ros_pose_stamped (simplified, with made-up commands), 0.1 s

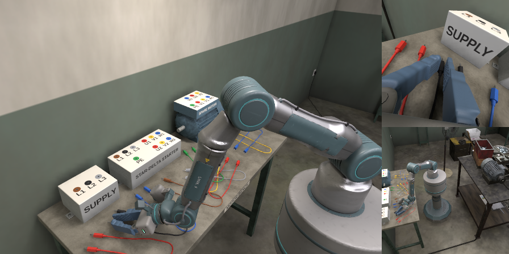R 401 620 19, 64 66 -39, 72 -69 1, 11. Base. Camera -196 765 731, 70 -50 -52, -56 -83 4
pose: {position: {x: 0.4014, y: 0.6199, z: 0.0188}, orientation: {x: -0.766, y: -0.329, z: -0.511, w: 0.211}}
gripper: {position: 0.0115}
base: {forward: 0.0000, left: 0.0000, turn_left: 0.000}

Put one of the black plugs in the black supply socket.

pose: {position: {x: 0.4014, y: 0.6189, z: 0.0181}, orientation: {x: -0.767, y: -0.331, z: -0.509, w: 0.209}}
gripper: {position: 0.0000}
